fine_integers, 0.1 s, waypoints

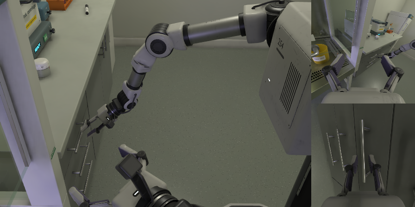R 722 -327 54, 77 26 -58, 60 0 80, 30. L 538 275 500, 71 -69 -15, -67 -73 17, 96. Camera 444 628 902, 0 -81 -59, -100 -1 1
72202,-32663,5370,16163,18389,10853,2984,53765,27481,49972,19278,-5921,15455,9600

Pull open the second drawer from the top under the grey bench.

75088,-31914,2893,16163,18364,10838,2984,53807,27381,49948,19277,-5928,15463,9600
